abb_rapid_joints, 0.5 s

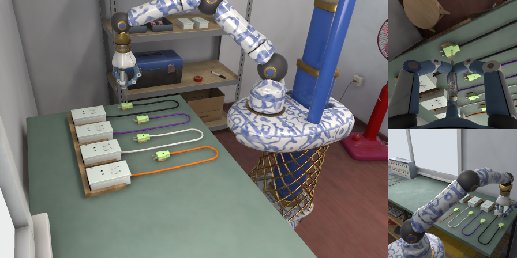R joints 44 45 35 71 -28 72 -134, 568 -240 98, -2 -4 -100, -59 81 -2, 7, tips 0 -10 131, 8 6 131, -12 6 131. Torso joints 429. Base. Camera 831 964 686, -36 -76 -54, -92 40 5
MoveAbsJ [44.1,45.5,35.2,71.4,-28.2,71.5,-133.8], vmax, fine, tool0;
g_MoveTo 6.8;
Set_thumb [0.0,-10.3,131.3];
Set_index [8.4,5.6,130.8];
Set_middle [-12.1,6.5,130.7];
Set_torso [429.3];
Set_base [0.0,0.0,0.0];

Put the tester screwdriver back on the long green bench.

MoveAbsJ [44.1,45.7,35.0,71.6,-28.2,71.1,-133.3], vmax, fine, tool0;
g_MoveTo 0.0;
Set_thumb [-1.0,-3.3,127.0];
Set_index [-10.7,1.8,116.8];
Set_middle [12.9,-1.5,107.7];
Set_base [0.0,0.1,0.0];
